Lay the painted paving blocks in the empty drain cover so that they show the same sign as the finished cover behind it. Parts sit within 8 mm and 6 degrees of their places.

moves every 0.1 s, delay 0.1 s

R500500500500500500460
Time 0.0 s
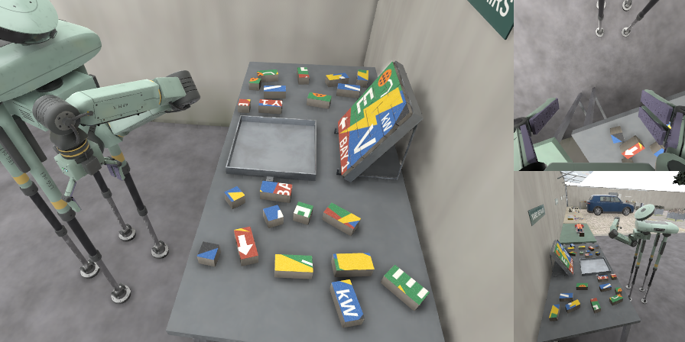C545 R394658396500600500551500586120e442626467

R500500500500500500460
R500500500500500500460
R505500500500497500460
R512500499500492500460
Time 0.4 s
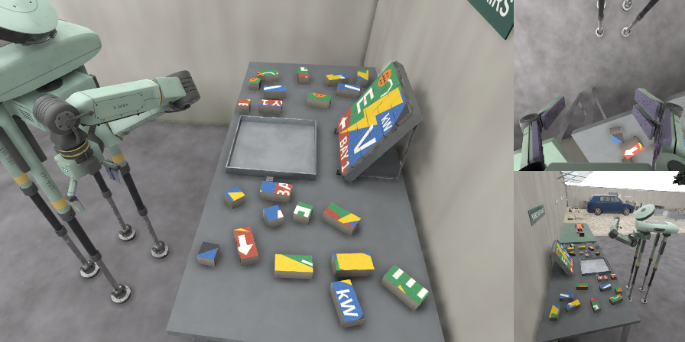C545 R395658395500600500550500587097e442626467

R527501498500482500464
R544502496500470500500
R557505496500462500500
R564508495500457500500
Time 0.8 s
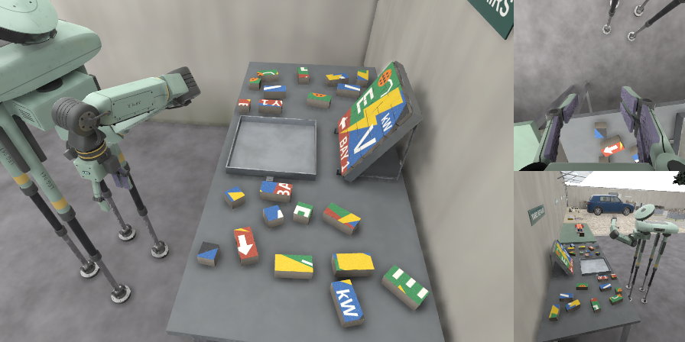C545 R411659394499600500514500599062e441625475

R566513495500456499500e493494517
R567516495500455499500e494494512
R566518495500456499500
R568518495500455498500e504507498
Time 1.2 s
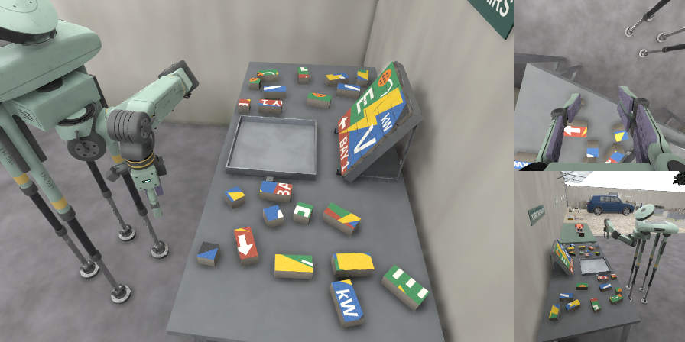C545 R442666391499600501446499584061e439624479

R568519495500455498500e509514492
R567519495499455499500e509513488
R565519495500456499500
R565519495500456498500
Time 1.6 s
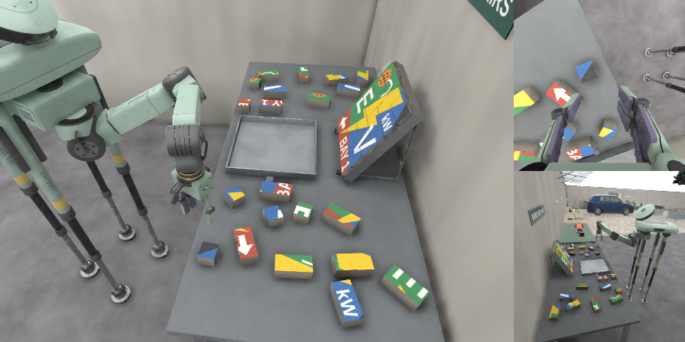C545 R466672389499600500410499543061e442628474

R562519494500459498500
R554518495500464499500
R544518496499470499500
R533517496499478498500
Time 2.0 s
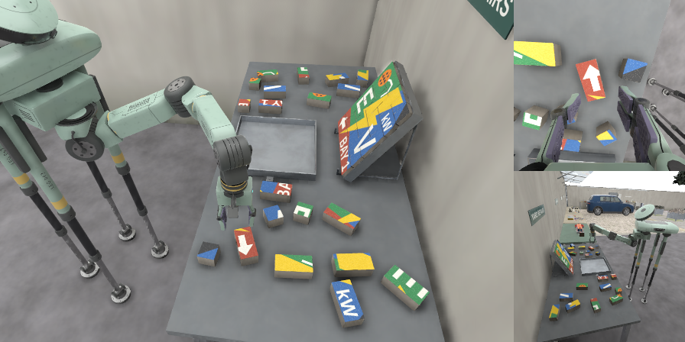C545 R489680387499600500400499491061e445632464

R520512497500487498500
R510507498500493499500
R503504498
R501502499
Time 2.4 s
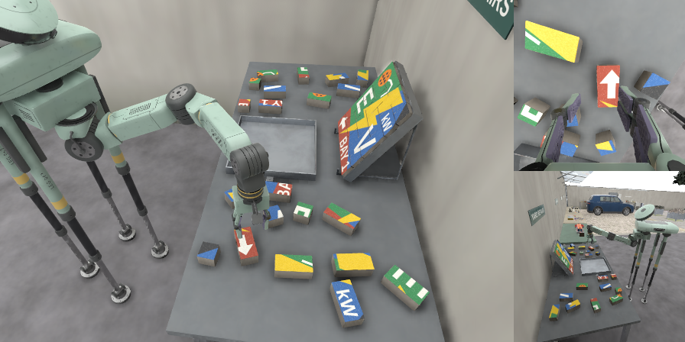C545 R494684386500600500402500478061e446634461

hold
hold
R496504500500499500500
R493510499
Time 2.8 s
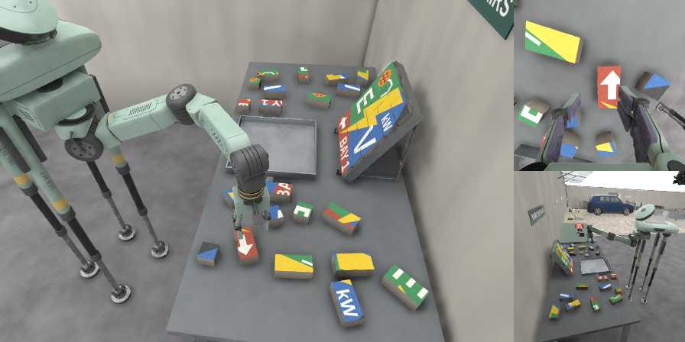C545 R494685386500600500402500478061e446634462

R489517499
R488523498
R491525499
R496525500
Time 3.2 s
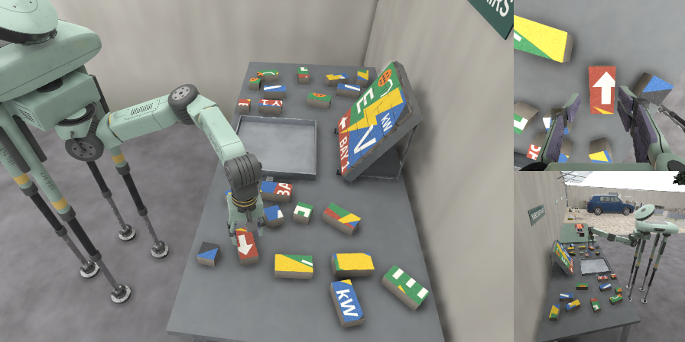C545 R489694385500600500403500478061e447637465

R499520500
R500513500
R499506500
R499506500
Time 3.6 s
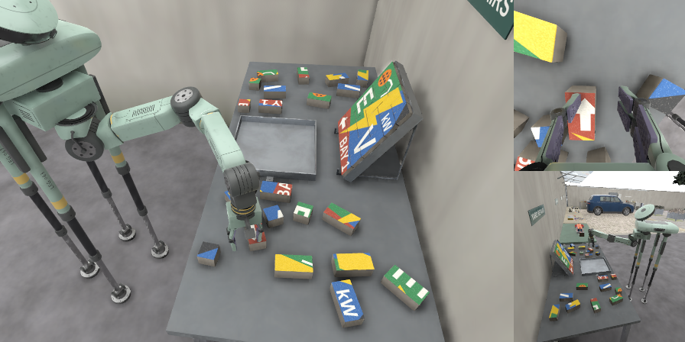C545 R489698385501600500403501477062e447639466

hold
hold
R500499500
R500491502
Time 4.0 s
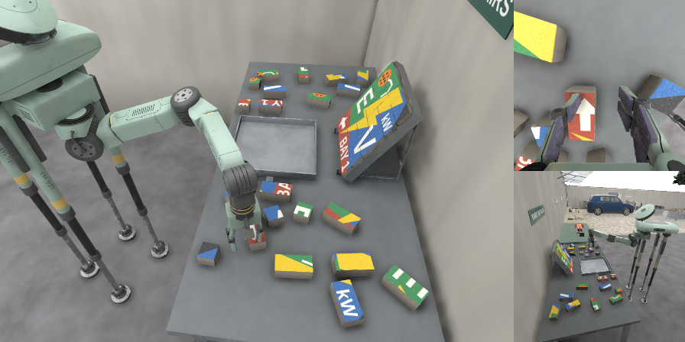C545 R489698385501600500403501478062e447639466

R504481509500501501500
R507473519500503500500
R510480526500504500500
R511491528500504501500
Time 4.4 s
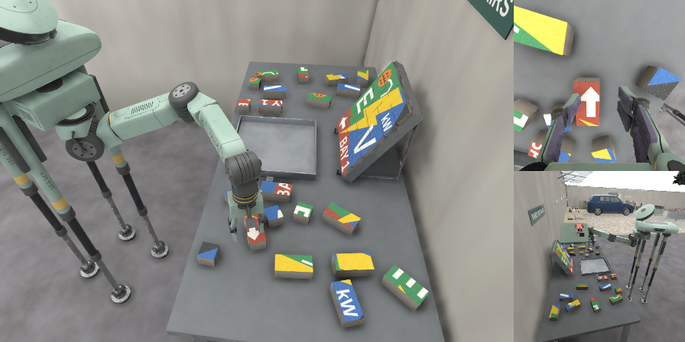C545 R492690392501600500402501481061e446636470

R509498521500503501500
R505500512500502500500
hold
hold
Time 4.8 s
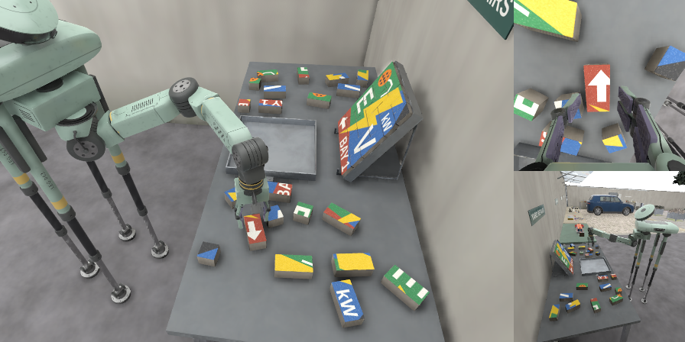C545 R494689398500600500401500484061e445636474

hold
R502505501500499500500
R504510502
R504518502500499500500
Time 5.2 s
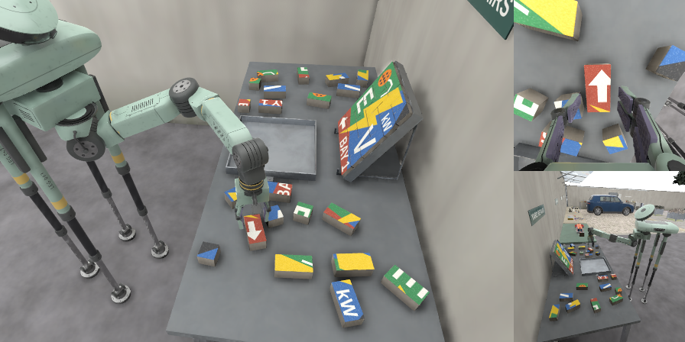C545 R495692398500600500401500483061e446637474

R502522501500499500500
R501519500
R500513500
R500507500
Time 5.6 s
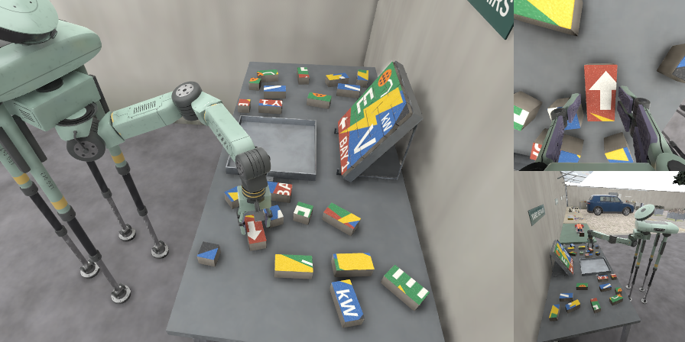C545 R496699398500600500402500482061e447640474

hold
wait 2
R500500500500500500482
hold
hold
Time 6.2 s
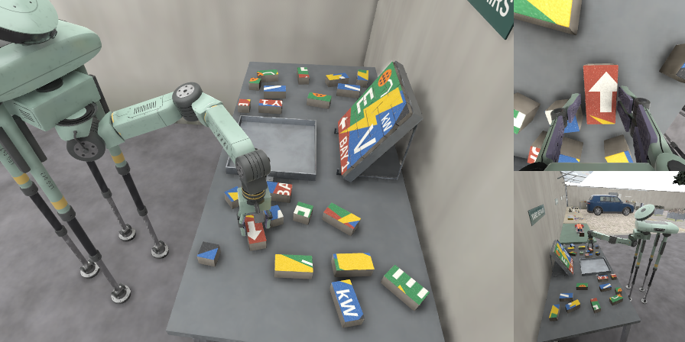C545 R496699398500600500402500482057e447641475

hold
hold
hold
R500497500
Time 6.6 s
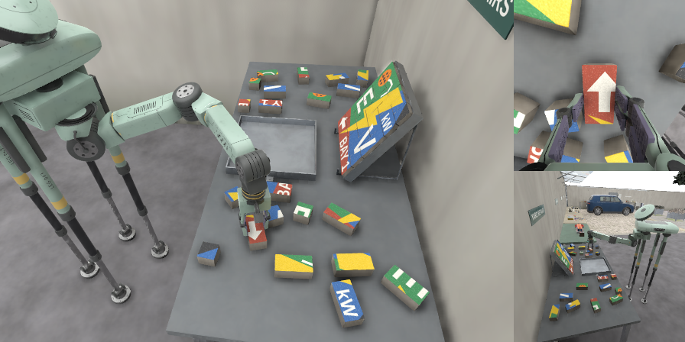C545 R496699398500600500402500482051e447641475

R500492500500500500490
R500483500
R500473500
R499467504500497500500
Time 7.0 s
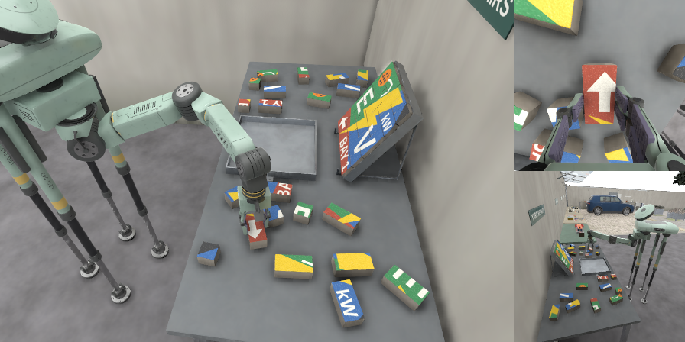C545 R496695398500600500402500482051e446638474

R499469512500492500500
R499476526500484500500
R498486544500473500500
R497494558500465500500
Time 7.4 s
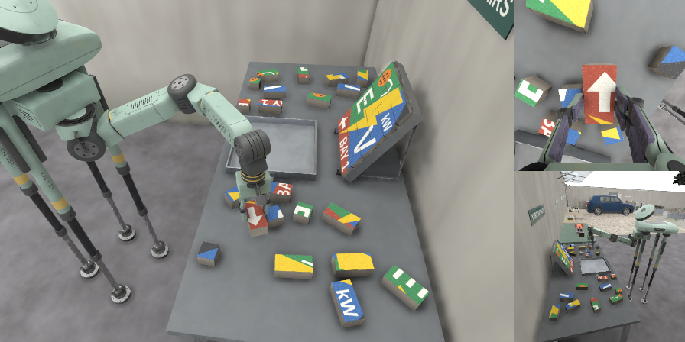C545 R495685406500600500406500467051e442632481

R496497566500460500500e480499552
R495498568500459500500e478503552
R495499569500458500500
R496499568500458501500
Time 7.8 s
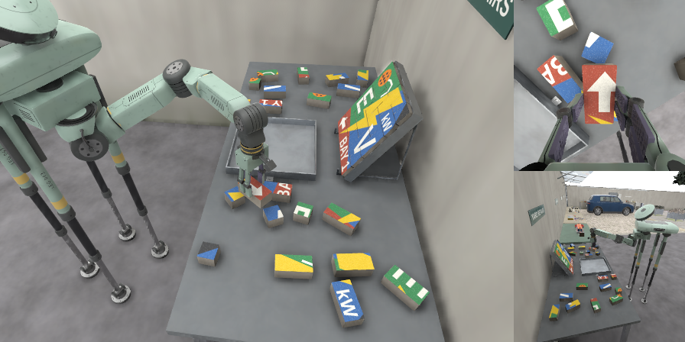C545 R494684436501600500444500417051e433631503

R496499569500457501500e472504540
R496499567500458500500e473508537
R496499569500458500500
R496498568500458500500
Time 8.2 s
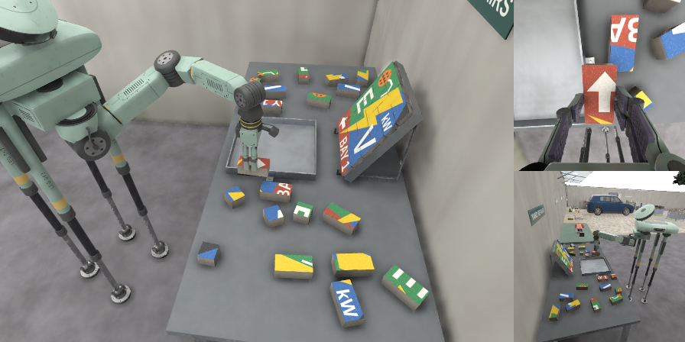C545 R493684461500600500495500400051e421633519

R496498567500458500500
R496499567501459500500
R496498568501459500500
R496498566500459500500
